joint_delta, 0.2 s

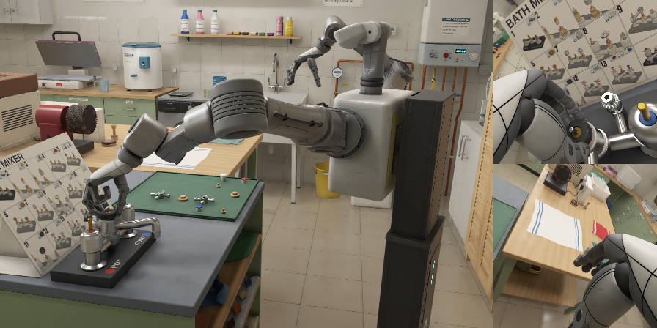R joints 27 97 16 111 -84 93 -150, 445 -400 1238, 0 0 -100, 100 0 0, 104, tips 9 -10 133, 25 112 135, 7 113 135, -11 113 131. L joints 82 108 -102 124 53 -56 88, 530 568 1000, -1 0 -100, -80 -60 1, 28, tips 15 -27 134, 26 -71 135, 6 -72 135, -11 -47 60. Torso joints 698. Base. Camera -352 1360 1464, 49 -82 -28, -85 -52 2

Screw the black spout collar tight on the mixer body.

R499499501500499500499500 L485536507475589676205485t502467488i497518494m500517493r500500500 B500500500
